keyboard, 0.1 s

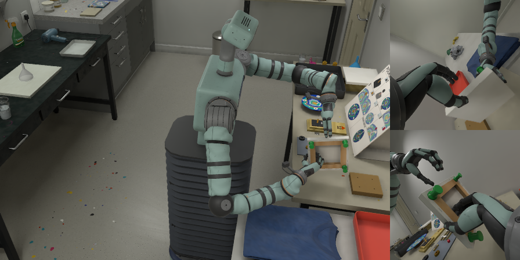R 482 1022 1257, 21 0 98, 95 -26 -20, 24, tips 14 21 104, 17 57 105, 4 57 105. L 523 903 1260, 17 96 -22, 23 18 96, 44, tips 13 -11 104, 18 -68 105, 4 -67 105. Base. Camera 2005, 0 58 82, 100 0 0

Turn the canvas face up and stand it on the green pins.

R> x15 L> d2 f10 x8 thumb 0 -2 0 index 0 2 0 middle 0 2 0
